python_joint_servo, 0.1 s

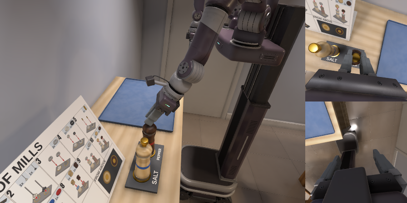R joints 7 11 45 126 -8 -2 1, 266 -211 1064, 0 0 -100, 0 -100 0, 94. L joints 56 47 33 73 74 24 60, 412 558 1022, 49 4 -87, 8 -100 0, 24. Torso joints 920. Base. Camera 347 1103 1431, 9 -85 -52, -98 -16 8
right.servo_j([0.119, 0.187, 0.791, 2.197, -0.140, -0.032, 0.020])
right.gripper.move(0.094)
left.servo_j([0.979, 0.824, 0.581, 1.268, 1.286, 0.415, 1.056])
left.gripper.move(0.024)
torso.move(0.920)
base.move(0.000, 0.000, 0.000)

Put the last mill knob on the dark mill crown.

left.servo_j([0.980, 0.818, 0.595, 1.262, 1.303, 0.412, 1.036])
left.gripper.move(0.039)
